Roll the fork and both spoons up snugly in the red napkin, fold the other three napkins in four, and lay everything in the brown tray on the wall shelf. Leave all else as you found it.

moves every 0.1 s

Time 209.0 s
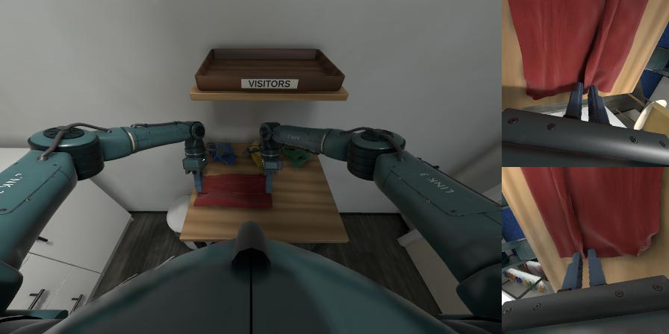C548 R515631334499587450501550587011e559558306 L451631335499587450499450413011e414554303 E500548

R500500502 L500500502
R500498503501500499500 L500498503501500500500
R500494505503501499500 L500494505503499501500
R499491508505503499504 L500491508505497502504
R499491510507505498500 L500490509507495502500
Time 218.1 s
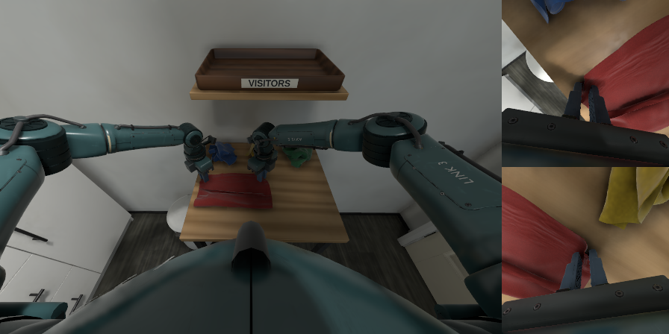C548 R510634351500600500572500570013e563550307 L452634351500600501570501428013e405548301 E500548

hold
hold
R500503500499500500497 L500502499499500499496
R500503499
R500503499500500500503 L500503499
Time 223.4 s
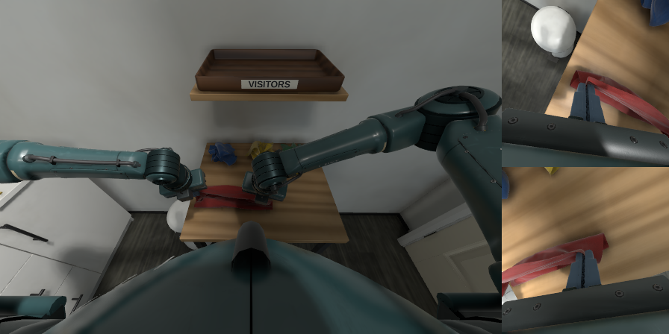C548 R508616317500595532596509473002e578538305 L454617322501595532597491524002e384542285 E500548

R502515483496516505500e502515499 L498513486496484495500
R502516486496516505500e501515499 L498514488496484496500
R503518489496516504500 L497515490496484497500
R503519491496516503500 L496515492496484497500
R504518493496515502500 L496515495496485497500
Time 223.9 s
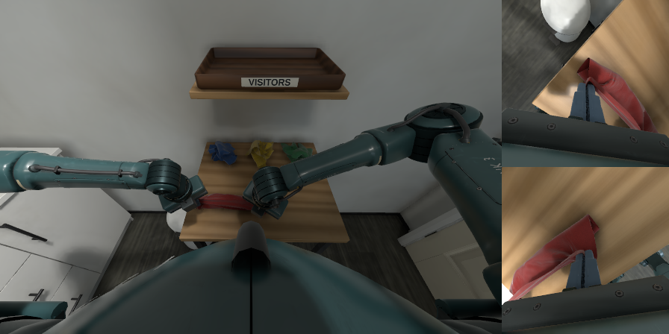C548 R508624310499597526583515447002e578546304 L454624315502597525585485550002e383546284 E500548

R505517495496514502500 L496515497496486498500
R505516498497512501500 L495514499497488499500
R506514500498510500500 L494513501498490500500
R506512501498508499500 L494511502499492501500
R506509501498506499500 L494508502499494502500
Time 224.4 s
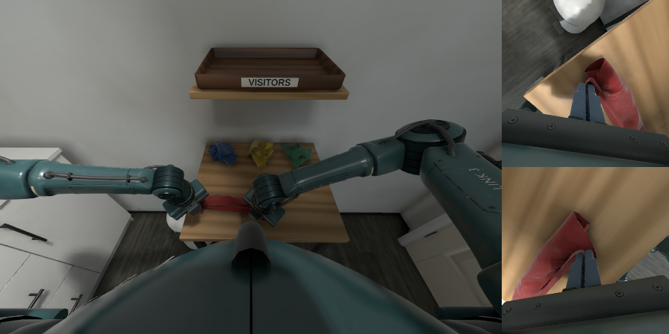C548 R507631309498598521572516432002e578552303 L454630314503598521574484565002e384550284 E500548

L493505502500496502500
R507503501 L493503502500497502500
hold
R507502501
L493501502
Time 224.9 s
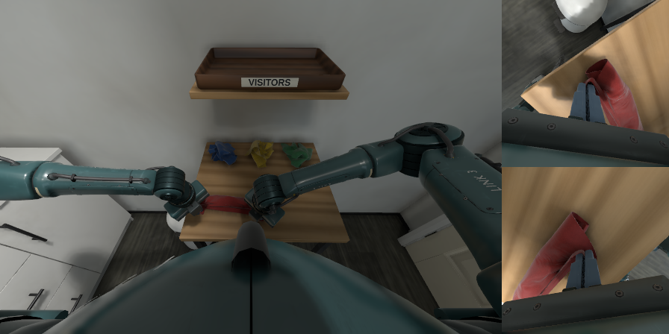C548 R507632309498598521570516431002e579553303 L454631314503598521572484567002e384551284 E500548

R506501501500501497500 L493500502500500503500
R504499501500498496500 L495498502500503503500
R503496502500494496500 L498496502500506504500
R502495502500491496500 L499495502500509504500
R501494502500489496500 L500495502500511504500e504493505
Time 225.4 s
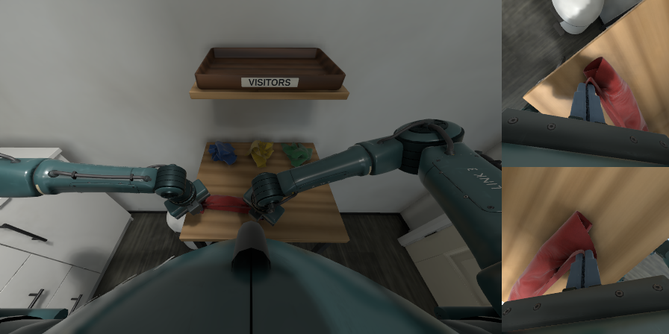C548 R507630309499598521576514437002e577551304 L455630315502598520578486561002e385550285 E500548

R500495501500488496500 L499496502500512504500e503490505
R501496501500487496500 L499496502501513504500e502494503
R501497501500486496500 L499496502501514503500e501496501
R501497502500485497500 L499497501500514503500e502495502
R500497502500485497500 L500497501500514503500
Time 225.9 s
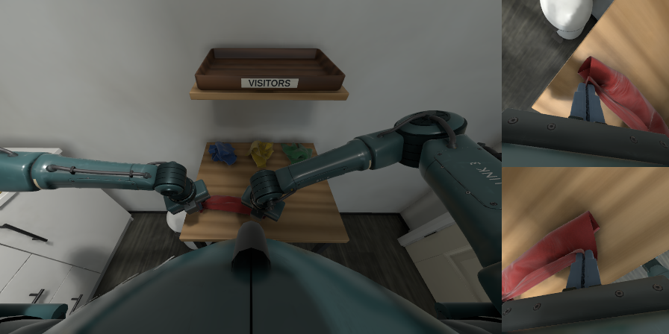C548 R507628310500598521590509457002e576548305 L454628315500598521591491541002e386547286 E500548

R501497502500485497500 L500497501500515503500
R500497501500485496500 L500498501500516503500
R500497501500484496500e496490502 L500498501500516503500
R500497501500484497500 L500498501500516503500
R500497501500484497500 L500498501500517504500
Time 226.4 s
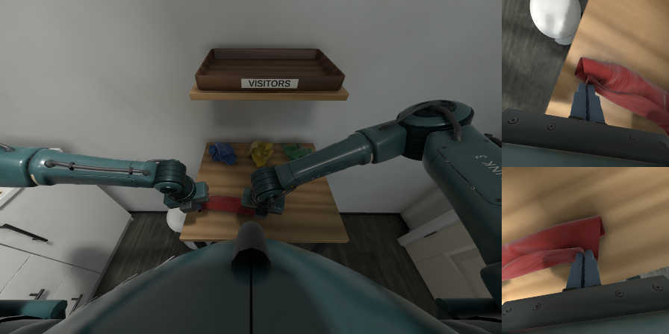C548 R507627311500598521599503484002e575544305 L454627316501598520599497514002e386545287 E500548

R500498501500484496500 L500498501500517504500
R500498501500483496500 L500498501500516503500
R500499500500483497500 L499499500500516503500
R500499500500484497500 L499499500500516503500e502493502
R501499500500484497500 L500499500500516503500
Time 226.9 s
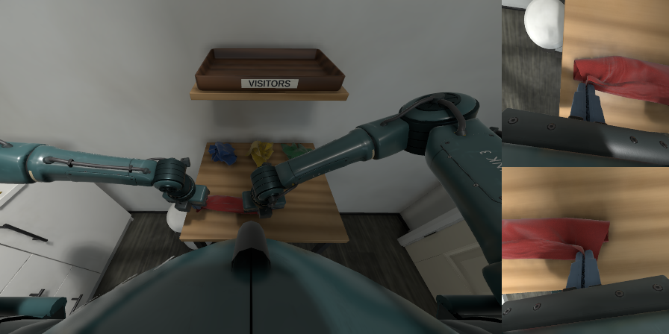C548 R507626311500598521599497514002e574541306 L454626316500598520599503484002e387542288 E500548

R501499500500484497500 L500499500500516503500
R501500500499483497500e498492501 L500500499500517503500
R500499500499483496500 L500499500500517503500
R500499500499483496500 L499499500499517503500
R501500499499483497500 L499500499499517503500
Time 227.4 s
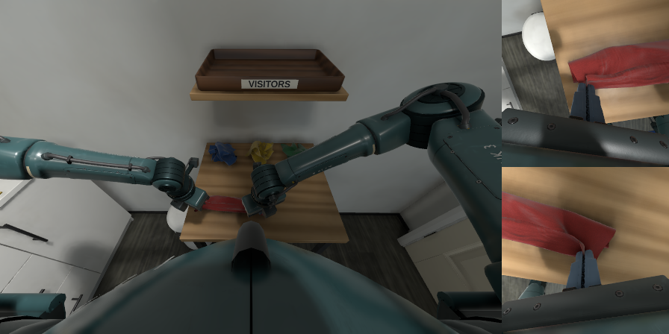C548 R508626311500598519590491543002e573537306 L454626316501598519589508455002e387540288 E500548

R501499499500483497500 L499500499500517503500
R501499499500483497500 L500499499500517503500
R500499499499483497500e499496500 L500499500499517504500e503493503
R501500499499483496500 L499499499499517504500
R501500500499483496500e496491501 L499500499500517503500
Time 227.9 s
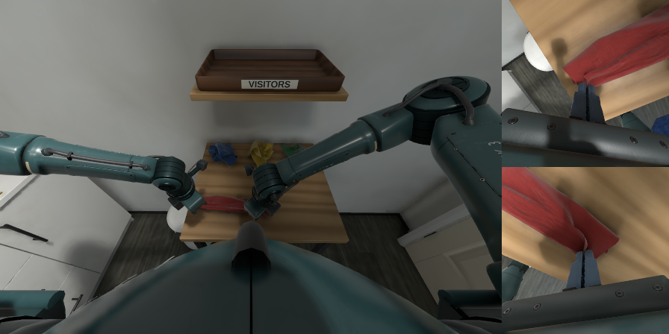C548 R508626310500598518572487569002e573535306 L454626316500598518570513429002e388538289 E500548

R501500499500484497500 L499500499500516503500
R500499500500484497500 L499500500499516503500
R501500499499484497500 L500500500499516503500
R500500500499484497500 L500500500500516502500
R500500499499484497500 L500500499500516502500
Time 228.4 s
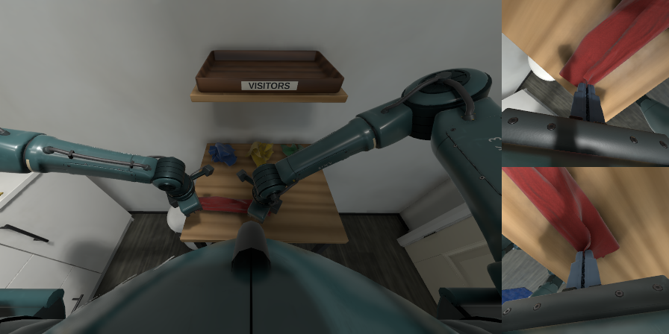C548 R508627310500599517548485587002e571533306 L453627315501599517545515412002e389536290 E500548

R500500499499483497500 L499500499499517503500e499501499
R501500499500483498500 L500500499499517503500
R501501499500482498500 L500500500500517502500
R501500500499482497500e496493500 L500500499500518502500
R500501499499482497500 L499501499499519503500
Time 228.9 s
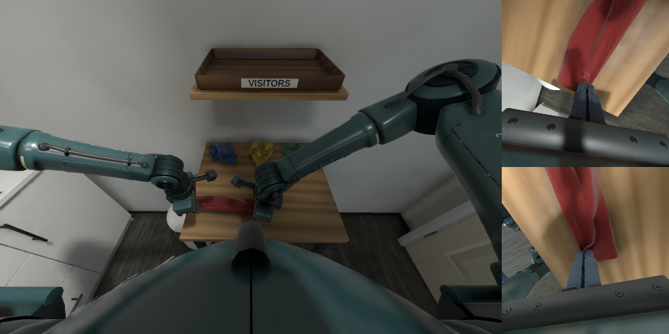C548 R508625310500599516517485597002e570530306 L453625315501599516515516402002e388535289 E500548

R500501499499482497500 L499501499499519503500
R501501499499482497500 L500501500499518503500e499501500
R501501500499482497500 L500501500500518503500
R500501500499482497500 L499501499500517503500e497506498
R500501499500483497500 L499500499500517502500
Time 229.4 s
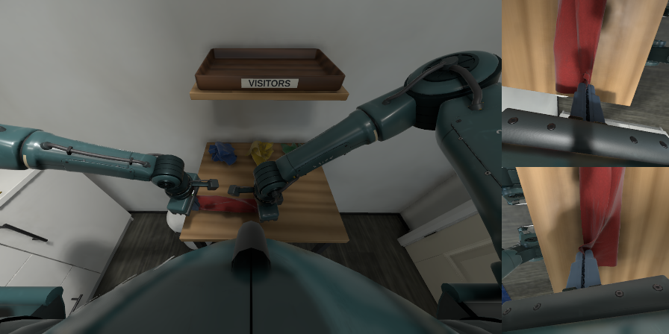C548 R508626309500599514484486598002e569528306 L453626315501599514481514403002e389535290 E500548

R500501499500484497500 L499501499499516502500
R501501499499484498500 L500501500499516502500
R501501500499486498500 L500501500499515502500
R501501500499487498500 L500501499500513502500
R500501499500488498500 L500500499500511502500
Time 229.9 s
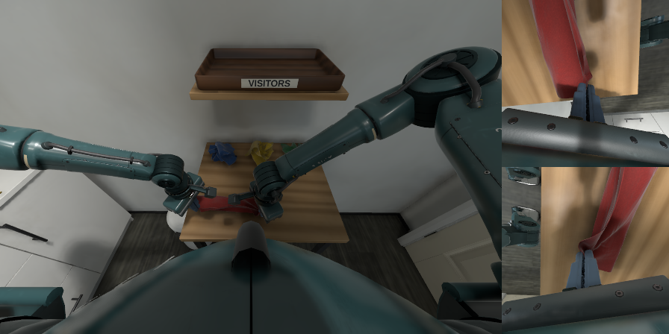C548 R509626309500599513458489590002e568527306 L453626314501599512455511412002e389535290 E500548

R500501499500490498500 L500500499500510502500
R500500499500492499500 L500500500500509501500
R500500500499493499500 L500501500500507501500
R500500500500495499500 L500500500500504501500
R500500500500497499500 L500500500500503500500
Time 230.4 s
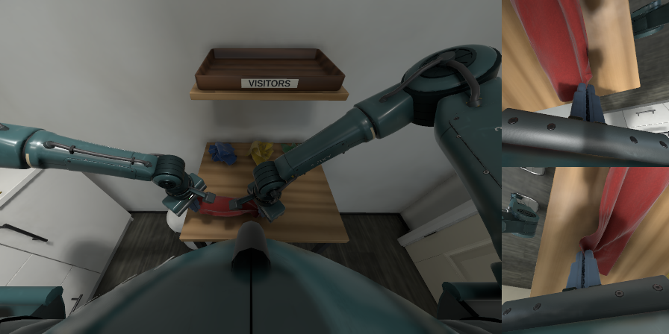C548 R509627309500599512445490583002e567526306 L453627314500599512443510419002e390534290 E500548

R500500500500499500500
hold
hold
hold
hold
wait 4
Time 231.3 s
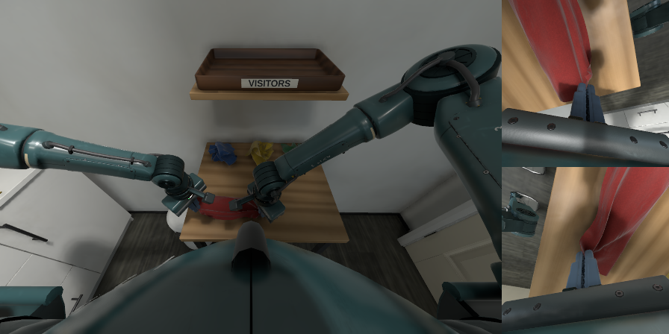C548 R509627309500599512444490582002e567526306 L453627314501599512441510420002e389534290 E500548

R500503497499496499500 L500503498499504501500e498506499
R500505495499492499500e497500501 L499505496499508501500
R500507494499490499500e495501501 L499507495499510501500e499509497
R500507495499491499500 L500507496499509501500
R501509496499493499500 L500509496499507501500
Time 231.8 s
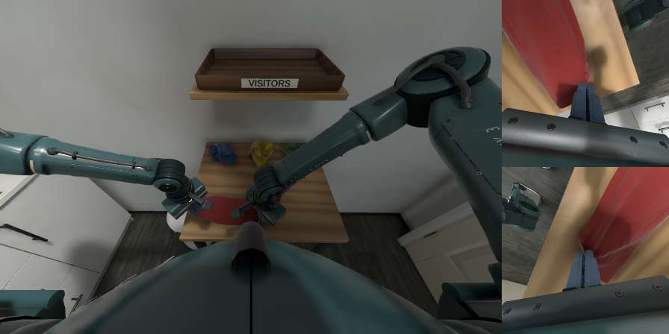C548 R509630307500599510433493574002e566527307 L453630312500599510431508428002e389538290 E500548

R500508499500495500500e503511501 L500508498500504501500
R500507499500497500500e506514501 L500508499500502500500
R500505500500499500510e504513500 L500506500500502500510
R500503500500499500507 L500503500500501500507
L500501499
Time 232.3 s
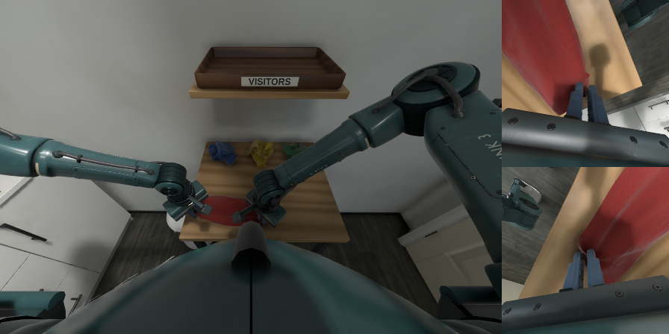C548 R509632306500599510430493571008e567531307 L453632312500599510428507431008e389539290 E500548

hold
hold
hold
hold
hold
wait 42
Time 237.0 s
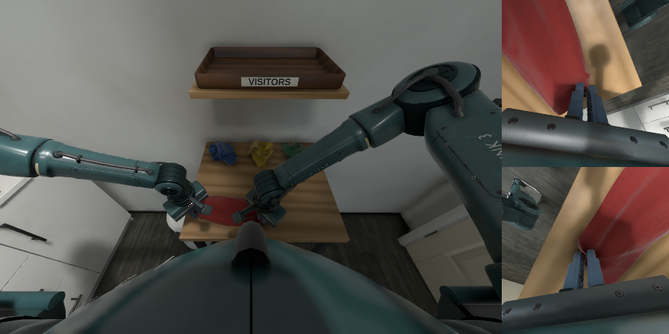C548 R509632306500599510430493571008e567531307 L453632312500599510428507431008e389539290 E500548

R500500499500500500507 L500500500500500500507
L499500499
R501500499
hold
hold
